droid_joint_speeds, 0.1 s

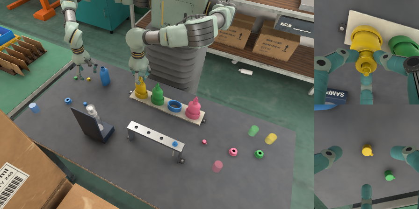R joints 101 71 -120 112 -118 82 -114, 407 -407 59, 0 0 -100, 66 -75 0, 77, tips 0 -47 147, 40 23 147, -41 23 147. L joints 107 1 -111 107 -100 78 -147, 383 -63 137, 0 0 -100, -71 71 0, 25, tips 0 19 146, 18 -10 146, -18 -11 146. Torso joints 411. Base. Camera 1011 325 861, -56 -26 -79, -43 90 1

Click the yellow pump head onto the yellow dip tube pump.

[0.00, 0.00, 0.00, 0.00, 0.00, 0.00, 0.00, 0.45, 0.000, 0.000, 0.000, 0.000, 0.000, 0.000, 0.000, 0.000, 0.000, -0.03, 0.02, 0.03, 0.00, -0.03, 0.05, 0.63, 0.93, 0.000, 0.051, 0.021, 0.067, -0.051, 0.040, -0.072, -0.038, 0.035, 0.000, 0.000, 0.000, 0.00]
